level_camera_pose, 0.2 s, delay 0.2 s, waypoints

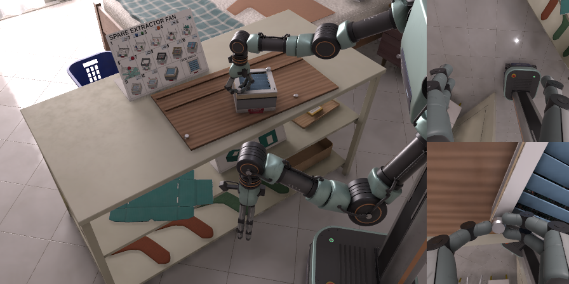R 84 1098 1367, 0 100 1, 87 0 50, 12, tips 0 -16 129, 12 13 130, -12 14 131. L 81 1022 707, 0 100 0, 20 0 98, 126, tips 0 75 145, 12 -74 147, -12 -74 147. Base. Camera 1214, -1 71 70, 100 2 0
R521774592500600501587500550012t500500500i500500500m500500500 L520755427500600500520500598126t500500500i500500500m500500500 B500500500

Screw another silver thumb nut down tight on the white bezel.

R521775591500600501599500486016t500498500i500502500m500502500
